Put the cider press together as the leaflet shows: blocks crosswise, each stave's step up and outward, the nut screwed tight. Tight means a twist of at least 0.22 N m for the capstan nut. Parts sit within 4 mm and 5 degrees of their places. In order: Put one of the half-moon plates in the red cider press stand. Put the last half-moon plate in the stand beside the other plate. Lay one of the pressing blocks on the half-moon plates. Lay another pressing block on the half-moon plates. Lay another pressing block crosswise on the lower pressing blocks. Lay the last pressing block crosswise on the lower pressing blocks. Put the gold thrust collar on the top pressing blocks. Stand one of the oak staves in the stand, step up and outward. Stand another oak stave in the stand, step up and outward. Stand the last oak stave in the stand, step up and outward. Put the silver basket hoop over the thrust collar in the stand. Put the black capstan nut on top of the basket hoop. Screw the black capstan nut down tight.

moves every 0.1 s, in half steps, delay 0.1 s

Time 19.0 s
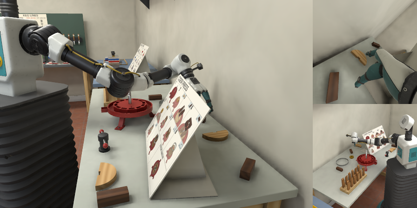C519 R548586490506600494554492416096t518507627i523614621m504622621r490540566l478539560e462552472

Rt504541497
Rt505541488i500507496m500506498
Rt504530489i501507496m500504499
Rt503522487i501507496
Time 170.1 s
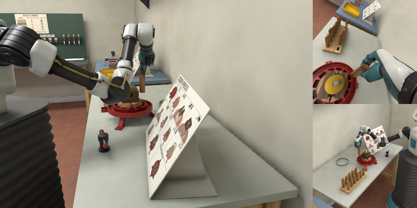C519 R484553534488599501502499600010t515533624i524558625m506557625r490543556l478542550e463554454

R538484459501460501500t500511497i499495499m500493497
R532488456500460500500
R515498452500460500500
R497506450500460500500
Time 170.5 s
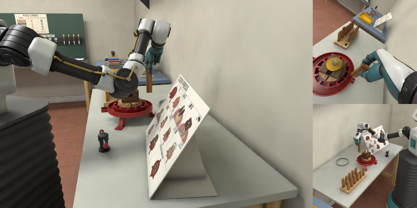C519 R492551525488599497473499596010t515533624i523558625m507557625r490543556l478542550e469547449

R473520448500458500500
R455530446500460500500
R446538446499462499500
R446538449499464499500
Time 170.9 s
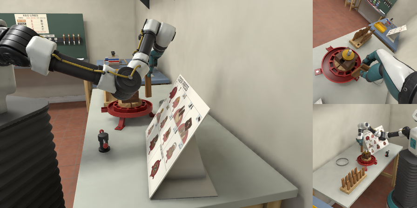C519 R487555516489599495449499586010t515533624i523557625m507557625r490543556l478542550e472547440

R454530461499472501500
R467522474499482501500
R482510487500490500500
hold
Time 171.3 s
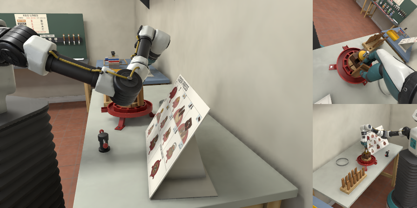C519 R478562507491599492432500574010t515533624i523557625m507557625r490543556l478542550e473547428

hold
R499496499
hold
R494498500503500503500
R491500503504500504500
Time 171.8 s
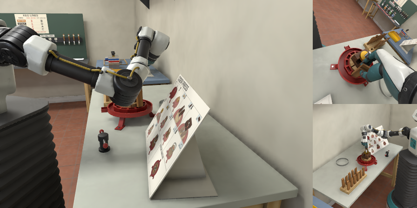C519 R478563507491599492432500573010t515533624i523557625m507557625r490543556l478542550e473546428

R491502503504500504500
R494506503
R497508500
R499508499
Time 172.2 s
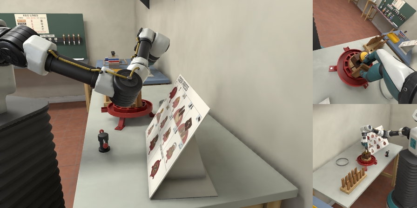C519 R477564508489599494432496573010t515533624i523557625m507557625r490543556l478542550e473547427

R499508499
R497508500
R497508500499500501500
R497508500
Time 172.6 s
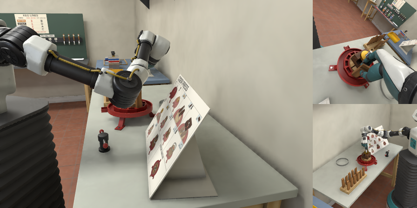C519 R477567508489599494432496573010t515533624i523557625m507557625r490543556l478542550e473548427

R499508499
R499508499
R499508499
R497508500
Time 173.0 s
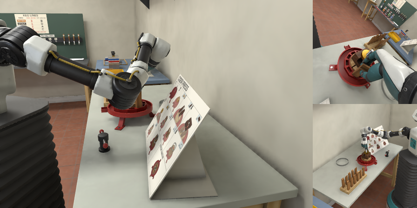C519 R478569508488599493432496573010t515533624i523557625m507557625r490543556l478542550e472549427

hold
hold
R499496499
hold
hold
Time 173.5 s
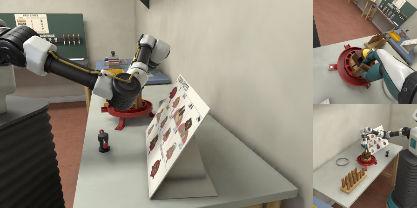C519 R478570508488599493432497573010t515533624i523557625m507557625r490543556l478542550e472549427

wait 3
R497494500t501506498i500497499m499496498
R497488500t500501500i500499500m500499500
R496476498t500498500i500502500m500502500
R497462497t500496500i500504500m500504500
